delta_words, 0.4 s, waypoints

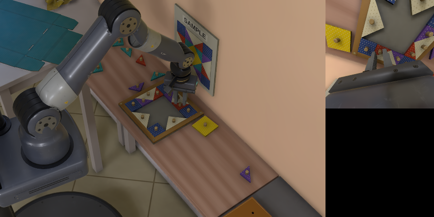R 48 1456 1297, 0 100 0, -97 0 24, 19. Base. Camera 1496, -1 76 65, 100 1 0

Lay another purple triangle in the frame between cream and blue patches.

R right 93 up 20 near 129 ccw 3 open 3
